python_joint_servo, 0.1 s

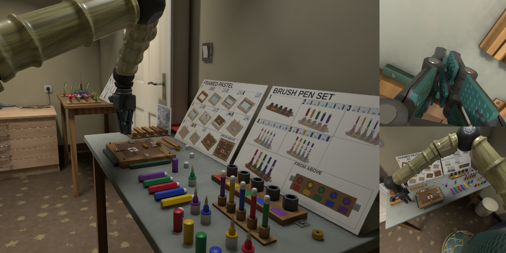R joints 116 1 60 90 -61 -64 -18, 690 219 856, 0 0 -100, 100 4 0, 4. Torso joints 521. Camera 161 -872 1124, 61 76 -21, 78 -62 2
arm.servo_j([2.029, 0.014, 1.049, 1.567, -1.056, -1.115, -0.306])
arm.gripper.move(0.004)
torso.move(0.521)

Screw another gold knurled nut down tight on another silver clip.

arm.servo_j([2.037, 0.054, 1.075, 1.590, -1.068, -1.146, -0.407])
arm.gripper.move(0.040)
